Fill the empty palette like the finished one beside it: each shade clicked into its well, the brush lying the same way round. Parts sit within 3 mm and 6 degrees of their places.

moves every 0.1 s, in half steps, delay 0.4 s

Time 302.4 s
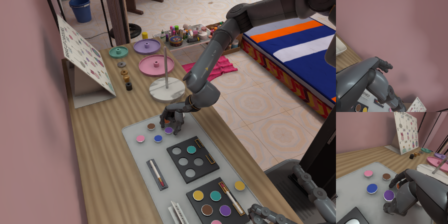C545 R497685412475591468431506572025t517518623i526574625m506544575r487540566e568608482 L548608307440493580580484558096t517513622i529394624m506393625r482393621e678635303

R500498500t500507499i499491498m500500498r500500498
R502490499m500500497r500500497
R503478494i500494499
R513470479500496500500m500500497r500500497
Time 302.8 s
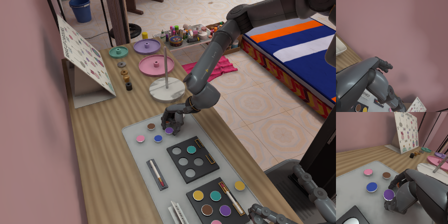C545 R497685412475591468431506572018t517522624i525568625m506544575r487540566e568608481 L548608307440493580580484558096t517513622i529394624m506393625r482393621e678635303

R528466459500492500500t502506499m500500497r500500497
R540472441500488500500m500500497
R546478431500486500500t502507499i500493498m500500497r500500497
R549486427500484500500m500500497r500501498
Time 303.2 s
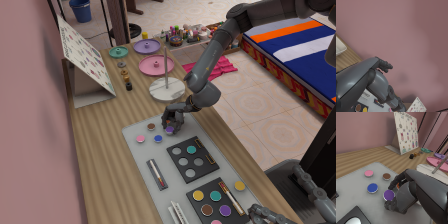C545 R499681409475591467429506570017t516523623i525568625m506544571r487540563e567607482 L548608307440493580580484558096t517513622i529394624m506393625r482393621e678635303

R550490426500484500500m500500497r500501498
R550494426500484500500m500500497
R550496426500484500500t501508499r500501498e481506462
R544500434500486500500m500501498e478498464
